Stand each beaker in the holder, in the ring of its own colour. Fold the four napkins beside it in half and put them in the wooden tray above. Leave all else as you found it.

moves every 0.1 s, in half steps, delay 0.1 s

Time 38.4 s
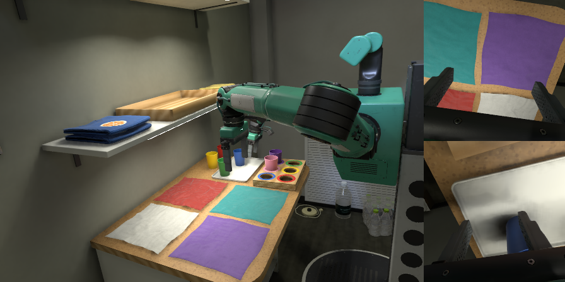C517 R539634609485598509449500414062e627578654 L511586464500600501448500414110e550530379

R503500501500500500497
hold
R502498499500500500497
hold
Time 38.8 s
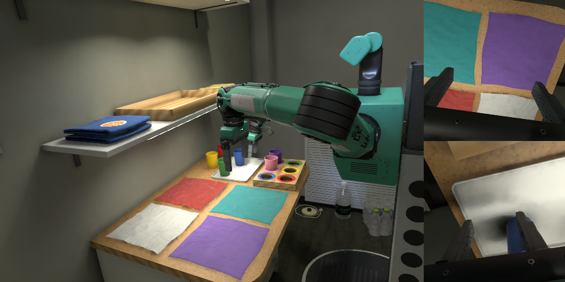C517 R539634609485598509449500414056e627579654 L511586464500600501448500414110e550530379

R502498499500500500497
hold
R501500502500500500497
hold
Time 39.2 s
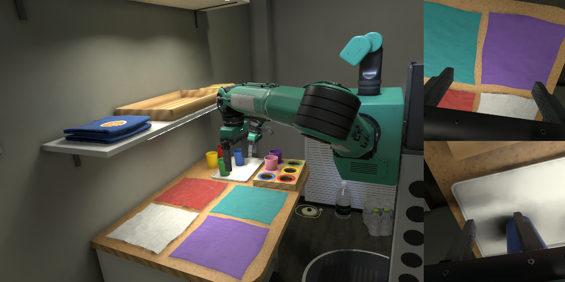C517 R539635609485598509449500414050e627579654 L511586464500600501448500414110e550530379

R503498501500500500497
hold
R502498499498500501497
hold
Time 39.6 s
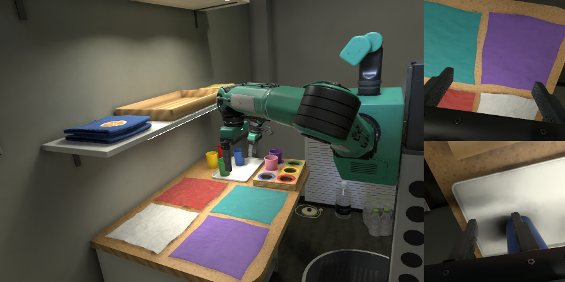C517 R539635609485598508449499414044e627579654 L511586464500600501448500414110e550530379

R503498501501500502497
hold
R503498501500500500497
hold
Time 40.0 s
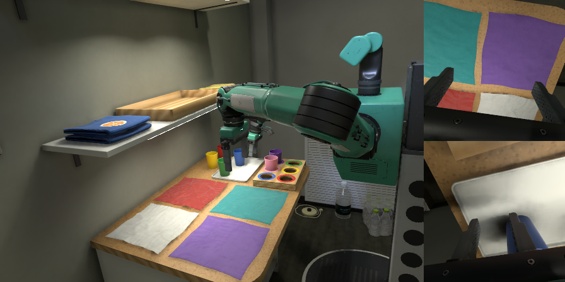C517 R539634609484598509449500414038e627579654 L511586464500600501448500414110e550530379

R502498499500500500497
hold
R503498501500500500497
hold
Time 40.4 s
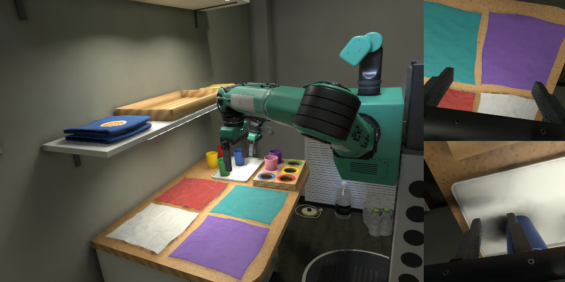C517 R539634609485598509449500414032e627579654 L511586464500600501448500414110e550530379

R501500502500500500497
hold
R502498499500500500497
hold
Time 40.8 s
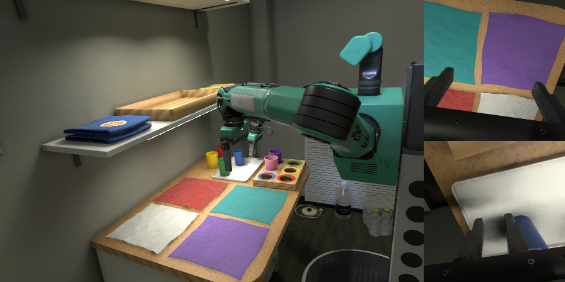C517 R539635609485598509449500414026e627579654 L511586464500600501448500414110e550530379

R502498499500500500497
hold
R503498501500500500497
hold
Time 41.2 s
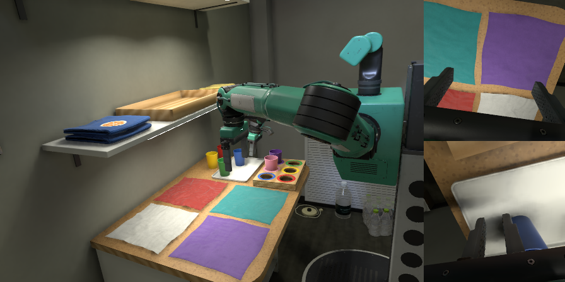C517 R539634609485598509449500414020e627579654 L511586464500600501448500414110e550530379

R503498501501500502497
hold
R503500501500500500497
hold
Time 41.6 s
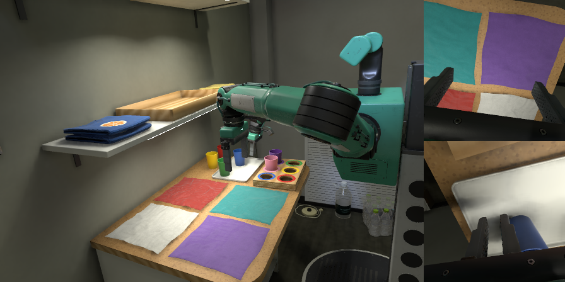C517 R539634609485598509449500414014e627579654 L511586464500600501448500414110e550530379

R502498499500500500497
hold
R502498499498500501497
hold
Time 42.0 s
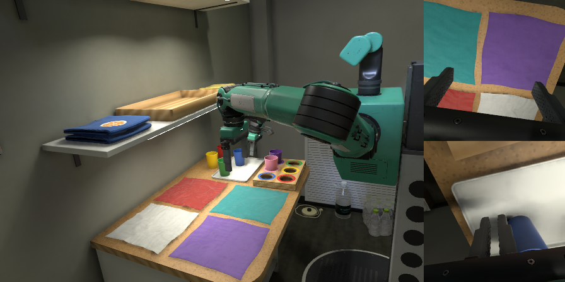C517 R539634609485598509449500414006e627579654 L511586464500600501448500414110e550530379

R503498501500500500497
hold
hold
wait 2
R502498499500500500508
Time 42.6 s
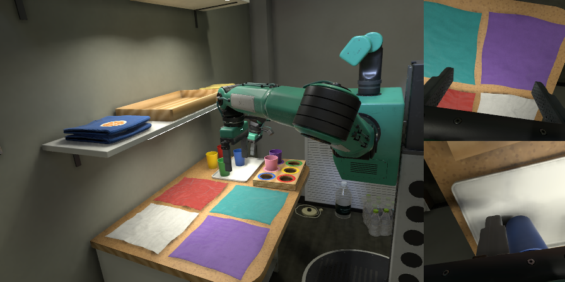C517 R539634609485598509449500414000e627579654 L511586464500600501448500414110e550530379

R502498496500500500523
R505496492
R506496487500500500524
R504496484
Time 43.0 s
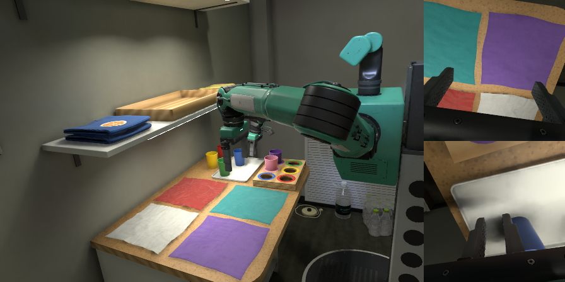C517 R540634607485598509449500414044e626578654 L511586464500600501448500414110e550530379

R500496481500500500521
R498496480
R495496480500500500519
R490498480
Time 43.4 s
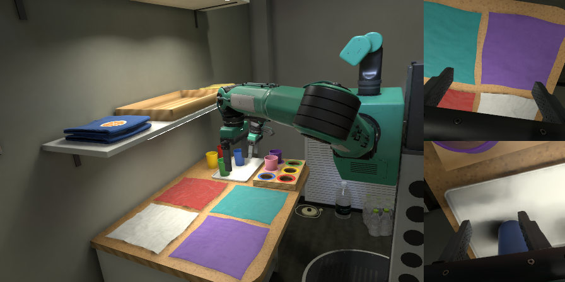C517 R539634603485598509449500414084e623578653 L511586464500600501448500414110e550530379

R487498482500500500510
R485500486
R483498491
R482498501
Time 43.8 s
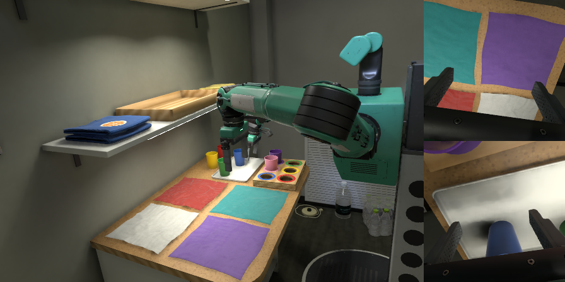C517 R535634600485598509449500414094e619579650 L511586464500600501448500414110e550530379

R484498508
R488498507
R494498506500500500503
R499498503
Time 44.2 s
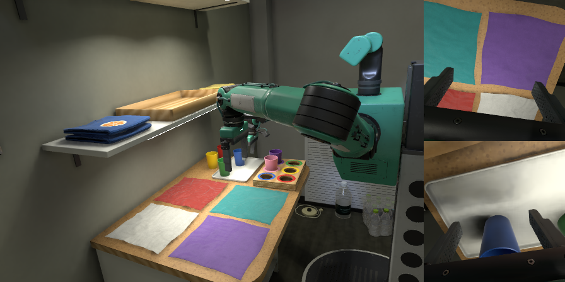C517 R532634601485599509449500414096e617579650 L511586464500600501448500414110e550530379

hold
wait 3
R498500504
R492500507500500500497
R487500510
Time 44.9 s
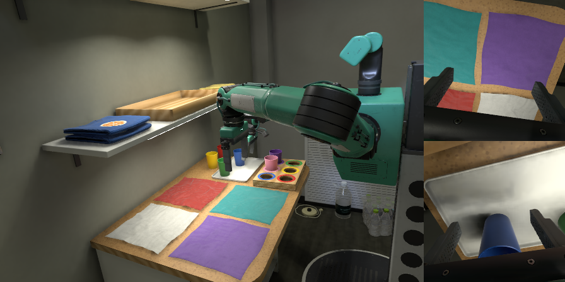C517 R531634602485599509449500414094e617579649 L511586464500600501448500414110e550530379

R480500514
R474500515499500503500
R471500517499500503497
R472500519
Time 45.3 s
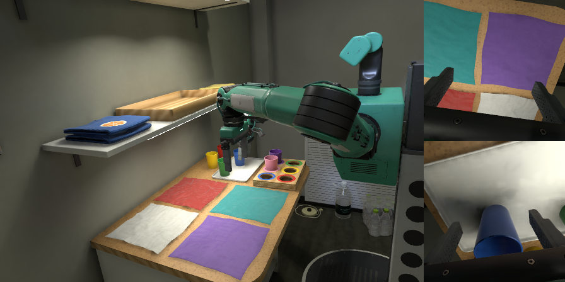C517 R526634605485598509449500414091e615579648 L511586464500600501448500414110e550530379

R475500517
R484500512
R491500505
R497498502
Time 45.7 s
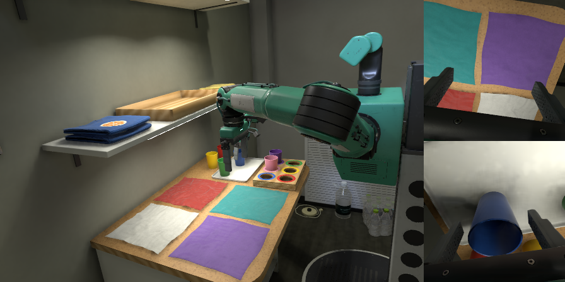C517 R521635607485598509449500414091e613579647 L511586464500600501448500414110e550530379

hold
hold
hold
R503498501500500500497
hold
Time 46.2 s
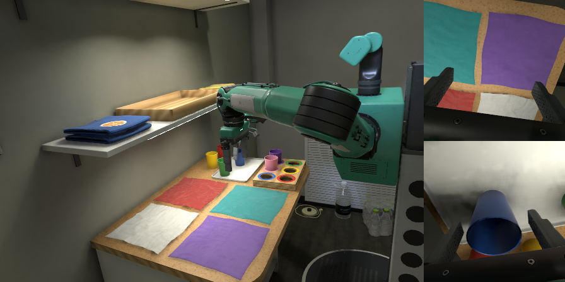C517 R521634608485598509449500414088e613579647 L511586464500600501448500414110e550530379

R503498501500500500497
hold
R503500501500500500497
hold
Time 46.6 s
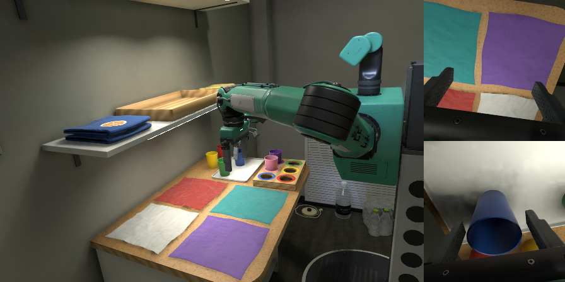C517 R521634608485598509449500414082e613579647 L511586464500600501448500414110e550530379

R503498501500500500497
hold
R502498499500500500497
hold
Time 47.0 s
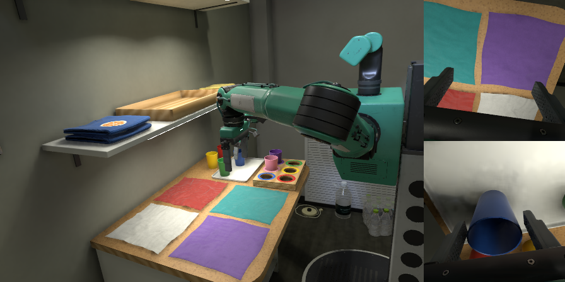C517 R521634608485598509449500414076e612579647 L511586464500600501448500414110e550530379

R503498501500500500497
hold
R503498501501500502497
hold
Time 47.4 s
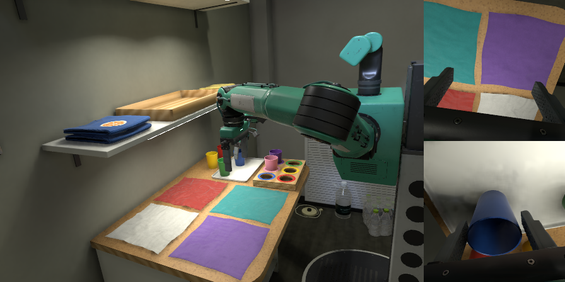C517 R521634608485598509449500414070e613579647 L511586464500600501448500414110e550530379

R503498501498500501497
hold
R503500501500502500497
hold
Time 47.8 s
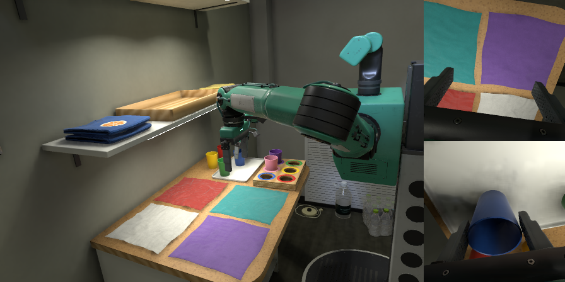C517 R521634608484598509449499414064e613579647 L511586464500600501448500414110e550530379

R502498499500500500497
hold
R501498502500500500497
hold
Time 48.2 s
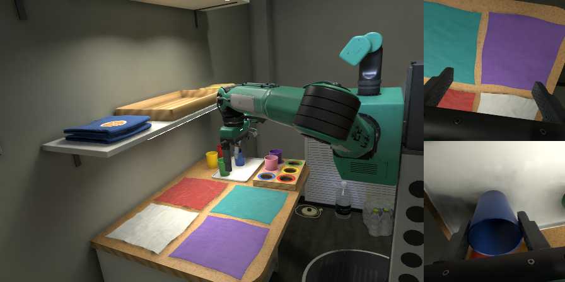C517 R521635607485598509448500414063e613579647 L511586464500600501448500414110e550530379

R503498501
hold
hold
R503494501
R504488500
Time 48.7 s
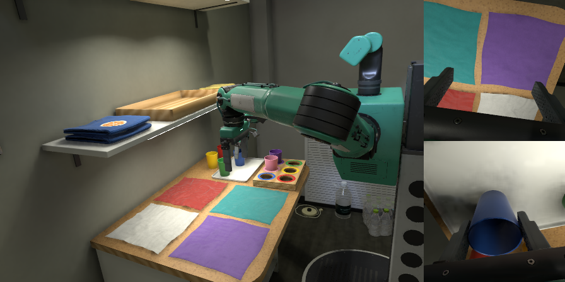C517 R521634608485598509448500414063e613579647 L511586464500600501448500414110e550530379

R506480494
R509474488500498500500
R513472476
R518476464
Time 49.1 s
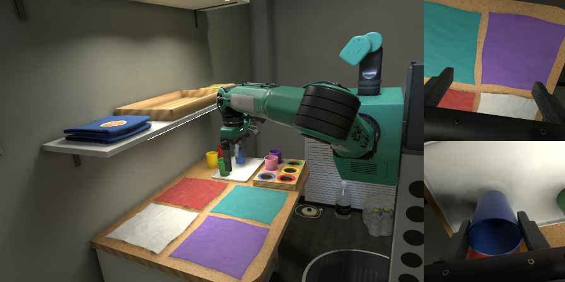C517 R523629604485598509449500414063e612577647 L511586464500600501448500414110e550530379

R521482450
R522486440
R522488436
R518488433
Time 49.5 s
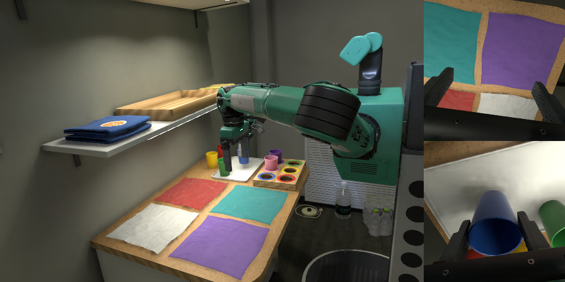C517 R527627593485598509449500414063e610576645 L511586464500600501448500414110e550530379

R516486432
R512484435
R511482433
R508482432
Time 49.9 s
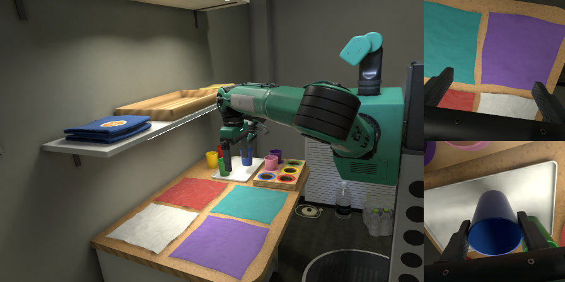C517 R529623576485598509449500414063e603574640 L511586464500600501448500414110e550530379

R508480435
R509480434
R514482438
R522486443
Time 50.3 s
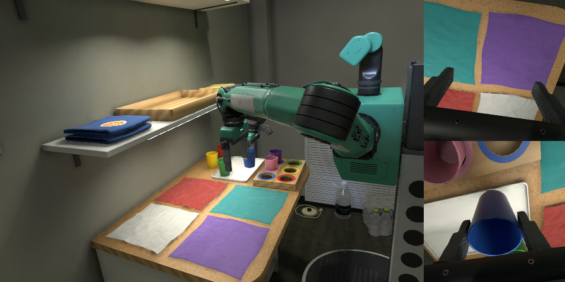C517 R531620564485598509449500414063e596572634 L511586464500600501448500414110e550530379

R531490451
R537494457
R543498463
R547500465
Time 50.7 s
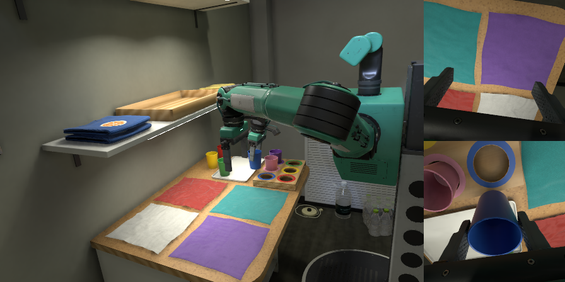C517 R538619554485598509449500414063e592571631 L511586464500600501448500414110e550530379

R544502469
R538506475
R529514483
R519516489
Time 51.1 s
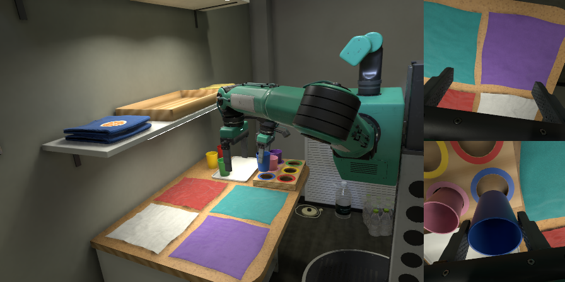C517 R545621548485598509449500414063e591572629 L511586464500600501448500414110e550530379

R510514494
R503512498
R503506501
hold
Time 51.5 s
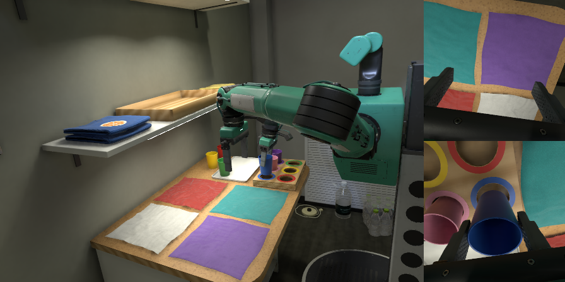C517 R546624548485598509449500414063e591574629 L511586464500600501448500414110e550530379

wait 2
R503500501
R503504501
R503508501
R500510500
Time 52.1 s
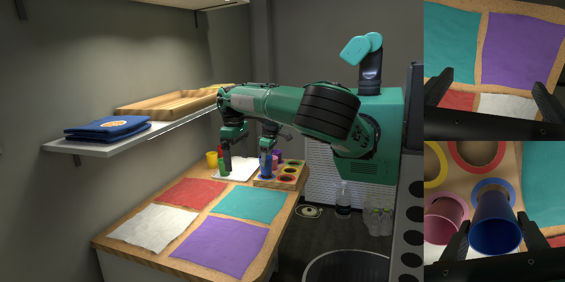C517 R547624548485598509449500414063e591574629 L511586464500600501448500414110e550530379

R500510500
R503510501
R504510500
R503510501
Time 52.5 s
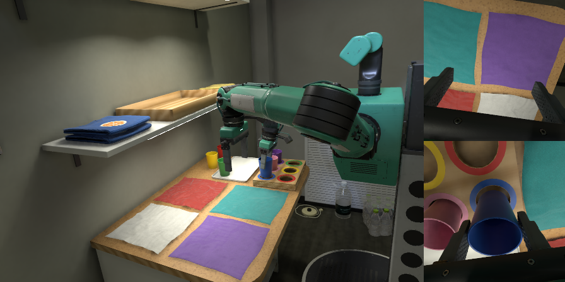C517 R546627548485598509449500414063e591576629 L511586464500600501448500414110e550530379

R502510499
R503508501
R503508501
R503510501
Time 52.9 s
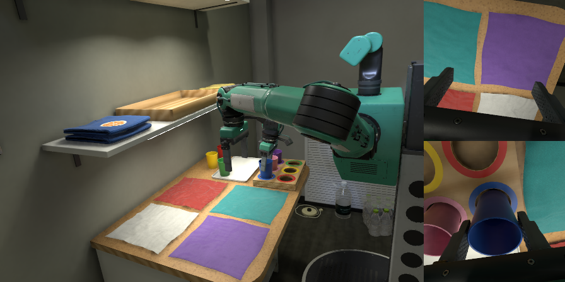C517 R546629548485598509449500414063e591577629 L511586464500600501448500414110e550530379

R503510501
R503510501
R503510501
R502510499500502500500
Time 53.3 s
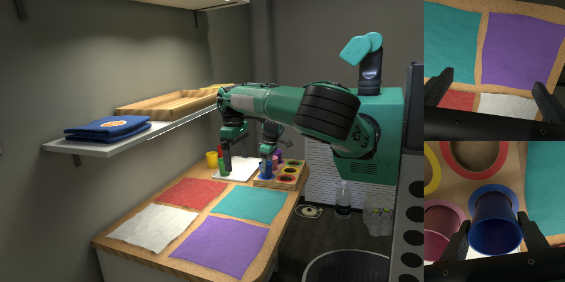C517 R546632548485598509449500414063e591579629 L511586464500600501448500414110e550530379

R502510499
R503510501
R503498501
hold
